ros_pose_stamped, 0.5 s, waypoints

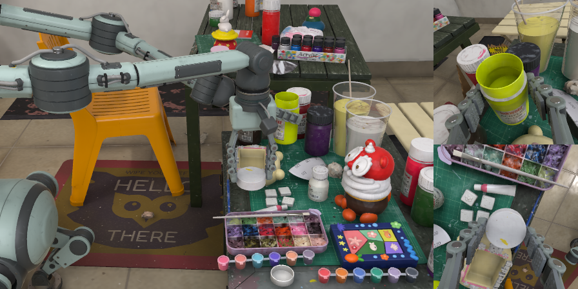R 732 -33 73, 0 0 -100, -100 -9 0, 59. L 825 158 111, 74 46 -49, 53 -85 0, 60. Camera 658 -895 631, 0 87 -50, 100 -1 -1
right_pose: {position: {x: 0.7325, y: -0.0334, z: 0.0731}, orientation: {x: -0.740, y: 0.673, z: -0.001, w: 0.001}}
right_gripper: {position: 0.0593}
left_pose: {position: {x: 0.8249, y: 0.1578, z: 0.1115}, orientation: {x: -0.829, y: -0.237, z: -0.487, w: 0.139}}
left_gripper: {position: 0.0603}

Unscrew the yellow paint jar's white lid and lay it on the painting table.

right_pose: {position: {x: 0.7322, y: -0.0338, z: 0.0306}, orientation: {x: -0.700, y: 0.714, z: 0.000, w: -0.001}}
right_gripper: {position: 0.0502}
left_pose: {position: {x: 0.8250, y: 0.1579, z: 0.0763}, orientation: {x: -0.829, y: -0.237, z: -0.487, w: 0.139}}
left_gripper: {position: 0.0510}
